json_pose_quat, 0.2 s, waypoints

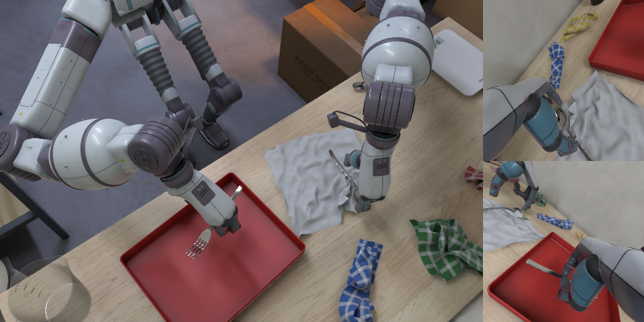R 750 -314 920, 0 1 -100, 98 21 0, 0, tips 24 46 133, 28 67 135, 9 55 83. L 858 1 914, -29 14 -95, -86 39 32, 58, tips 22 -5 153, 22 -112 154, 8 -54 93. Base. Camera 1067 -472 1790, -41 29 -87, 58 81 0
{"right": {"position": [0.750, -0.314, 0.920], "rotation": [0.003, -0.627, -0.779, -0.002], "gripper": 0.000, "thumb": [0.024, 0.046, 0.133], "index": [0.028, 0.067, 0.135], "middle": [0.009, 0.055, 0.083]}, "left": {"position": [0.858, 0.001, 0.914], "rotation": [0.086, 0.534, -0.829, -0.140], "gripper": 0.058, "thumb": [0.022, -0.005, 0.153], "index": [0.022, -0.112, 0.154], "middle": [0.008, -0.054, 0.093]}, "base": [0.000, 0.000, 0.000]}

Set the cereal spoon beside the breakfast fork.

{"right": {"rotation": [0.002, -0.627, -0.779, -0.001], "thumb": [0.025, 0.050, 0.131], "index": [0.029, 0.065, 0.133]}, "left": {"position": [0.853, 0.001, 0.909], "rotation": [0.074, 0.536, -0.833, -0.117], "gripper": 0.061, "thumb": [0.022, -0.003, 0.153], "index": [0.022, -0.113, 0.154], "middle": [0.008, -0.055, 0.093]}}
